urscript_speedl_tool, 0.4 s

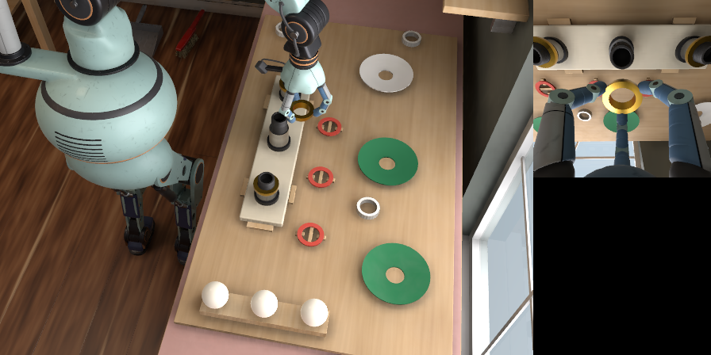R 71 1026 933, 1 100 0, 66 -1 75, 51, tips 0 -33 146, 29 17 146, -29 17 146. Base. Camera 1187, -1 81 59, 100 1 0

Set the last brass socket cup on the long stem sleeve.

speedl(in_tool([0.087, -0.054, 0.019, 0.00, 0.00, 0.00]), a=5)
rq_move(190)
set_thumb([0.000, 0.000, 0.000])
set_index([0.000, 0.000, 0.000])
set_middle([0.002, 0.002, -0.002])
set_base([0.000, 0.000, 0.000])
